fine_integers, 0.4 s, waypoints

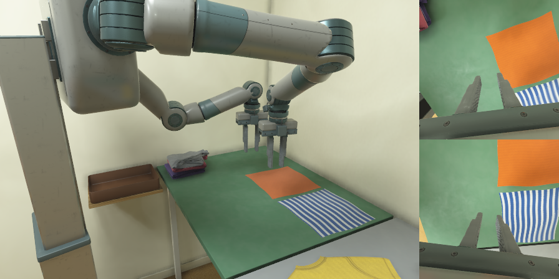R 603 -141 976, -1 -1 -100, 91 -42 0, 32. L 660 59 963, 0 0 -100, 91 -42 0, 37. Base. Camera -123 -812 1414, 51 79 -33, 83 -55 -3
60312,-14105,97606,26466,16897,-159,3190,65974,5901,96271,26473,16910,-19,3723,0,0,0

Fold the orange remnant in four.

66914,-7334,97205,24057,20171,-25,3190,71033,12998,97285,24080,20113,-12,3223,-11,-4,-4
